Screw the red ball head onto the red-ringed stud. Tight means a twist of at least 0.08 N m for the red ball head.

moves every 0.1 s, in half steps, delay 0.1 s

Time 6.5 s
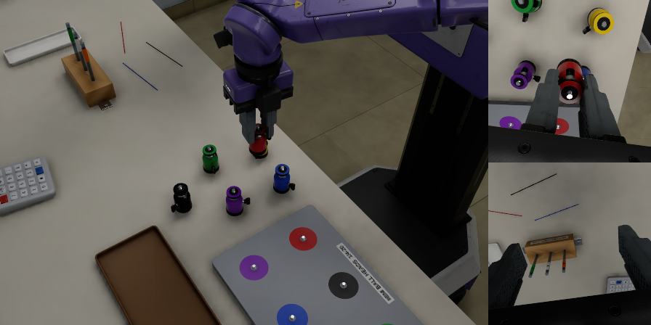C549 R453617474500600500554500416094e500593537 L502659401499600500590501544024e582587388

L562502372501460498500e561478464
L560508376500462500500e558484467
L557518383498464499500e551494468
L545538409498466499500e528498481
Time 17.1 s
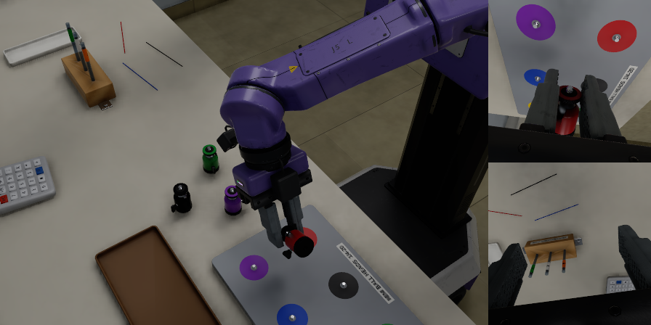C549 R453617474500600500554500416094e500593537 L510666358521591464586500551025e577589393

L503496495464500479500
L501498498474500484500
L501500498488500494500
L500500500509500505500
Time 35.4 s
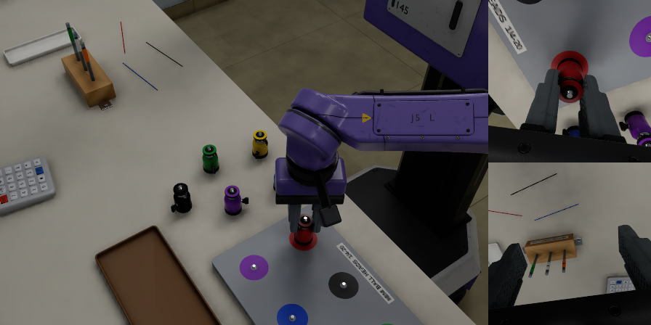C549 R453617474500600500554500416094e500593537 L517674368500600500401500513024e601609360

L500500500500638500500
L502500501500640500500
L502500501500640500500e502536492
L502500501500640500500
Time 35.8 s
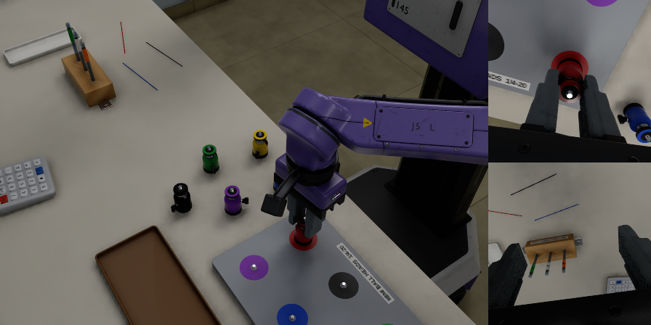C549 R453617474500600500554500416094e500593537 L517674368500600500443500582024e601615359

L502500501500638500500
L502500501500638500500
L500500500500614500500e499528497
L500500500500570500500
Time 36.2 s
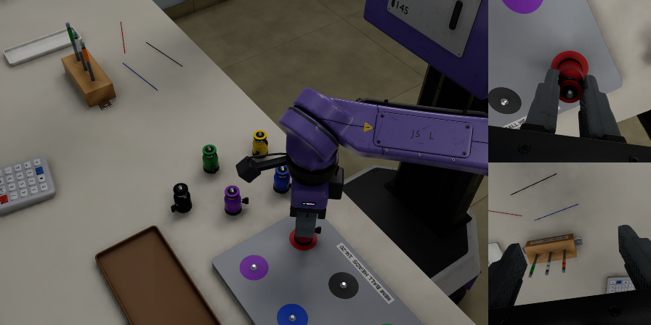C549 R453617474500600500554500416094e500593537 L517674368500600500523500597024e601621358

L500500500500530500500
hold
hold
hold
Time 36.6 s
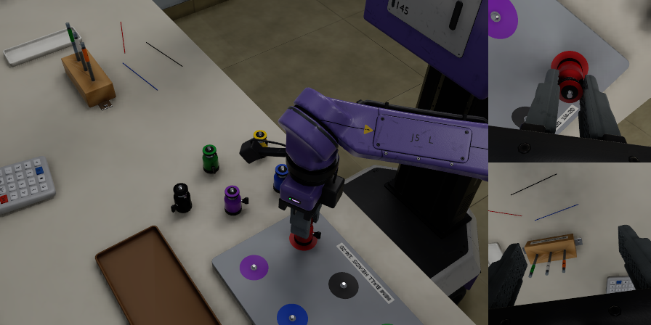C549 R453617474500600500554500416094e500593537 L517674368500600500551500586024e601623357

L502500501500500500512
hold
hold
L500500500
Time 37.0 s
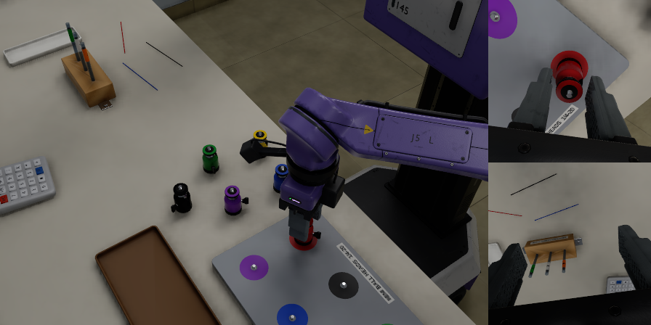C549 R453617474500600500554500416094e500593537 L518674369500600500551500586036e601623357

L500500500500492500500
L500500500500454500500
L500500500500410500500
L500498500500380500500e501476503
L500498500500366500500
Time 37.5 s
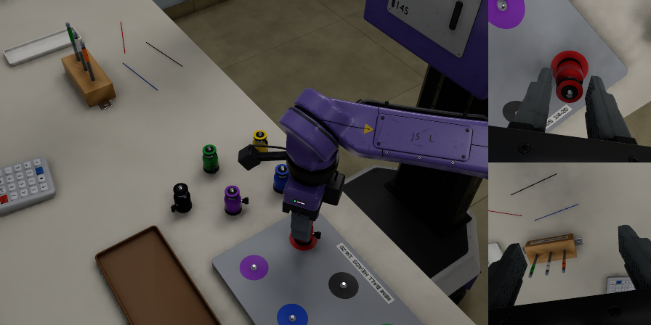C549 R453617474500600500554500416094e500593537 L518674369500600500530500595036e601621357

L500500500500364500500
L500500500500362500500
L500500500500362500500e503468506
L500498500500362500500
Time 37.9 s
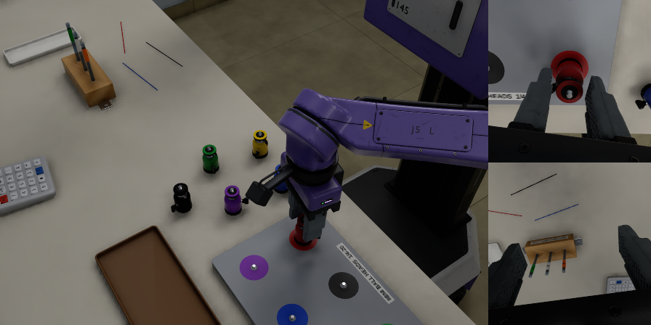C549 R453617474500600500554500416094e500593537 L517674369500600500452500588036e601616358

L500498500500362500500e501472507
L500498500500362500500
L500500500500362500500
L500500500500362500500e498468512
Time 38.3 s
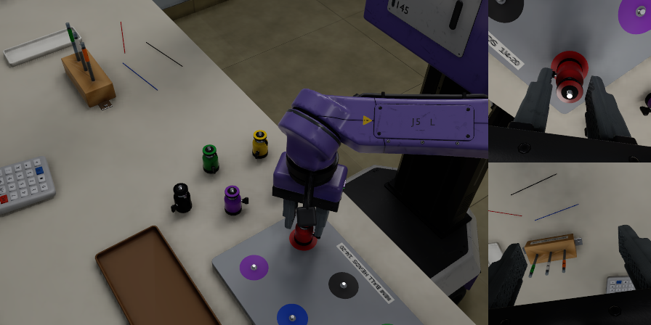C549 R453617474500600500554500416094e500593537 L517674369500600500403500524036e601611360

L500500500500362500500
L502500501500362500500
L501498498500362500500e496464516
L500498500500362500500
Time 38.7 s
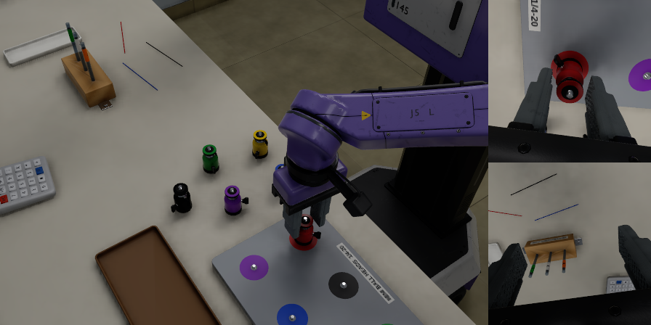C549 R453617474500600500554500416094e500593537 L517674369500600500416500445036e600604362

L500498500502362501500
L500500500502362501500e492464523
L500500500502362501500
L500500500501362498500e488466528
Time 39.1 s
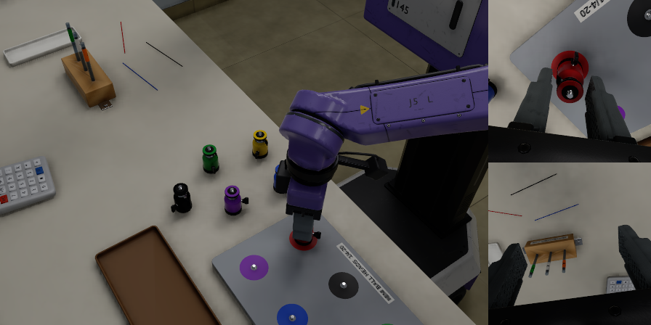C549 R453617474500600500554500416094e500593537 L517674368499600500484500401036e599598366

L500498500501362498500
L500498500500370500500
L500498500500408500500e493476521
hold
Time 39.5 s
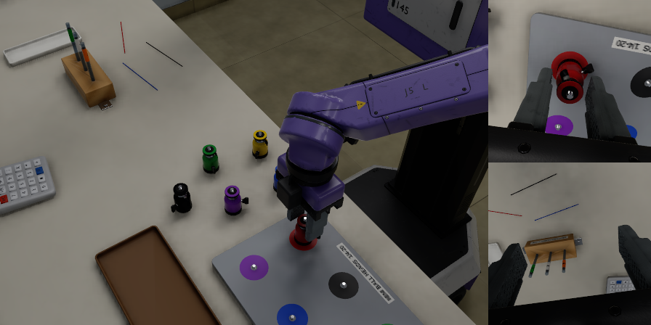C549 R453617474500600500554500416094e500593537 L517674369500600500561500421036e597591371

hold
L501500498500498500483
hold
hold
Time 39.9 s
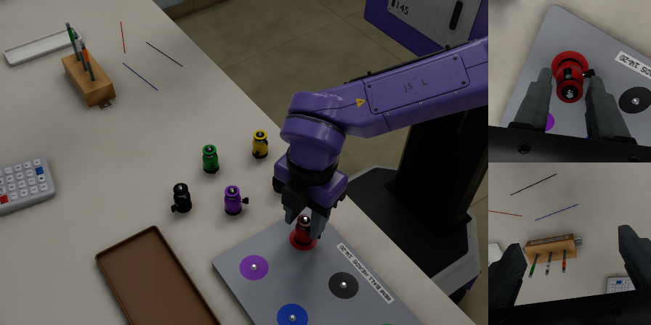C549 R453617474500600500554500416094e500593537 L517674368500600500576500435034e596590372

hold
L502500501500508500500
L502500501500546500494
L502500501500590500500
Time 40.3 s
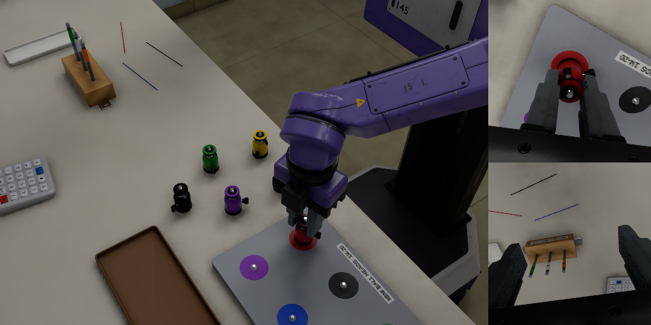C549 R453617474500600500554500416094e500593537 L517674368500600500575500434024e596590372

L502500501500624500500e512536468
L502500501500636500500
L502500501500638500500
L502500501500638500500e510542472
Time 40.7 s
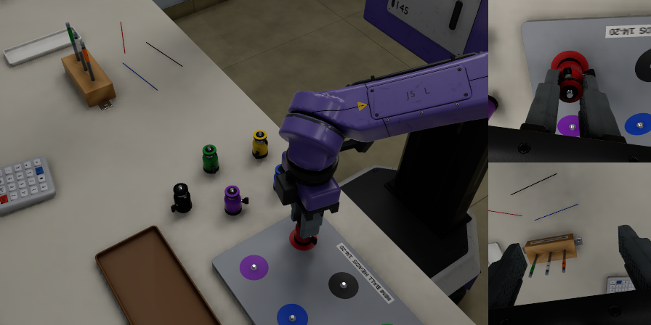C549 R453617474500600500554500416094e500593537 L517674368500600500523500403024e598595368

L502500501500640500500
L502500501500640500500
L502500501500640500500e507540479
L502500501500638500500
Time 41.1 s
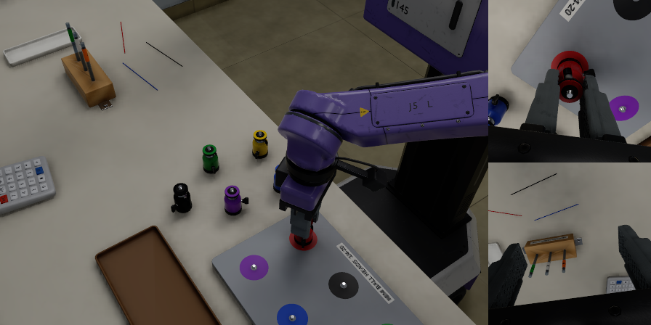C549 R453617474500600500554500416094e500593537 L517674368500600500443500418024e599601364

L500500500500638500500
L500500500502640501500e506540485
L500500500502640501500
L500500500502640501500
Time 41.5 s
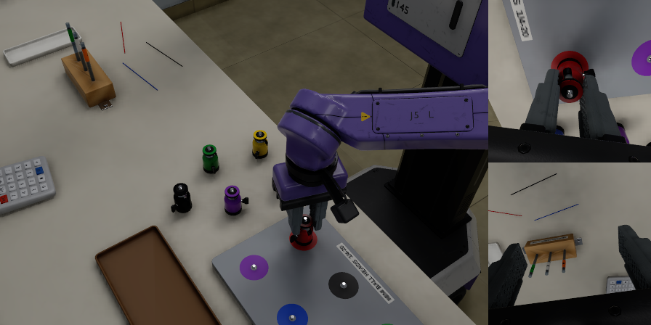C549 R453617474500600500554500416094e500593537 L517674369500600500401500487024e600608361

L500500500500640500500e504536488
L500500500499640502500
L500500500499638502500
L500500500500638500500e504532493
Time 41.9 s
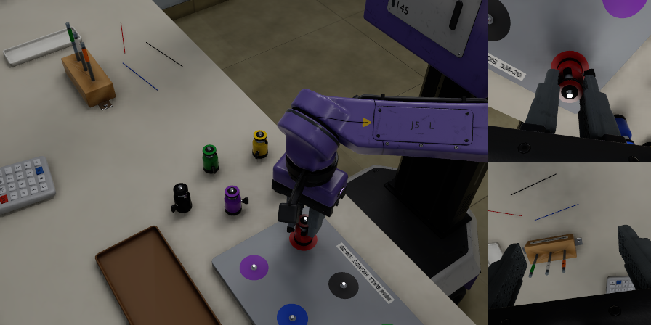C549 R453617474500600500554500416094e500593537 L517674369500600500424500565024e601614359

L500500500500640500500
L500500500502640501500e501538494
L500500500502640501500
L500500500500632500500
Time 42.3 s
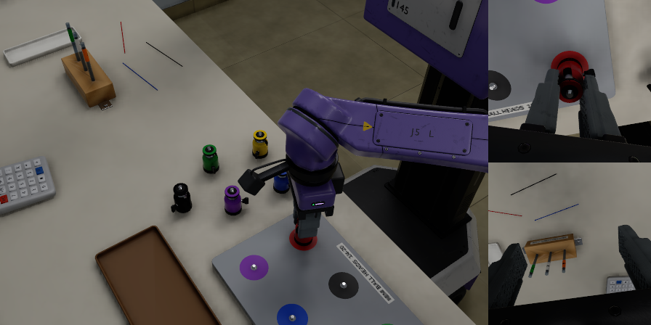C549 R453617474500600500554500416094e500593537 L517674368500600500497500600024e601619358

L500500500500592500500
L500500500500548500500
hold
hold
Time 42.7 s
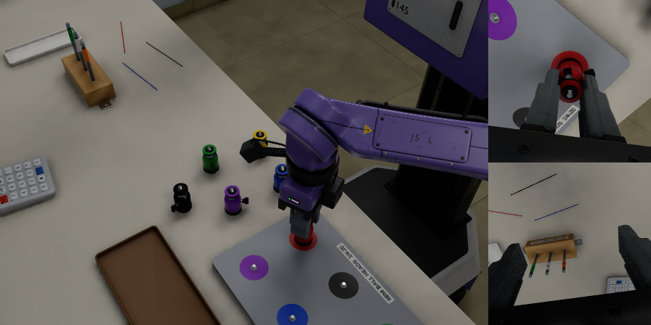C549 R453617474500600500554500416094e500593537 L517674368500600500554500584024e601623357

hold
hold
L500500500500500500512
hold
hold
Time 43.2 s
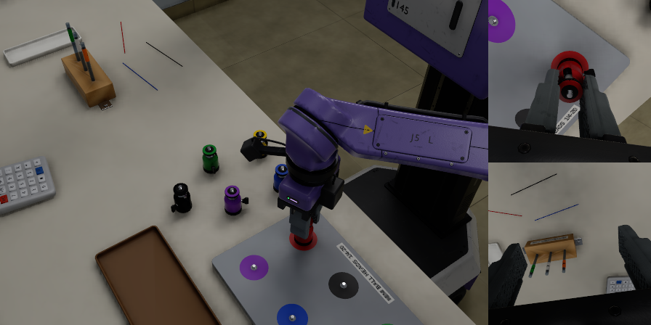C549 R453617474500600500554500416094e500593537 L517674368500600500556500583029e601623357

hold
L502500501502476501500
L502500501502430501500e503494499
L500500500500390500500
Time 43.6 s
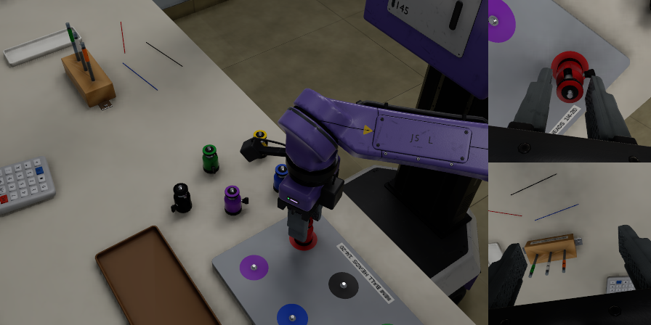C549 R453617474500600500554500416094e500593537 L517674368500600500553500585036e601623357

L500500500500368500500
L500500500500364500500
L500498500500362500500e502468505
L502500501500360500500
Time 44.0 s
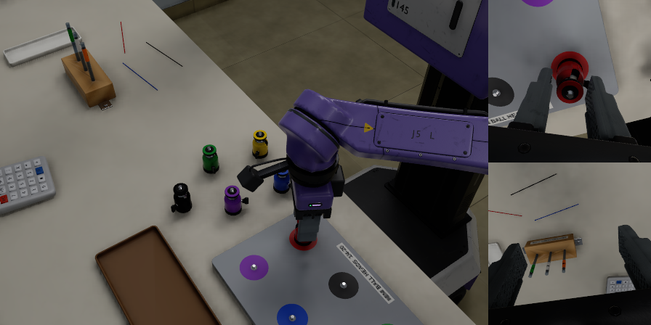C549 R453617474500600500554500416094e500593537 L517674368500600500486500599036e601619358

L500500500500360500500e499472506
L500500500500360500500
L500498500501360498500
L500498500500360500500e497468510
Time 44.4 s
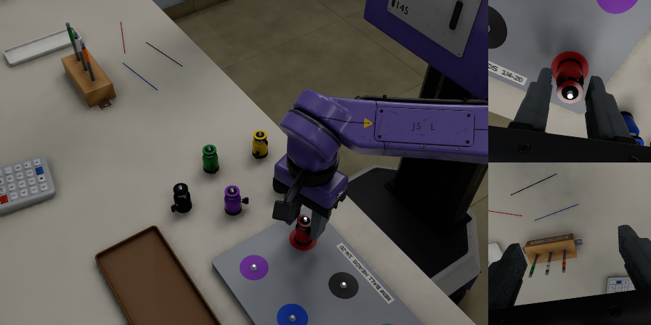C549 R453617474500600500554500416094e500593537 L518675368500600500417500556036e601613359

L500498500500360500500
L500500500500362500500
L500500500500362500500e497466514
L500500500500360500500
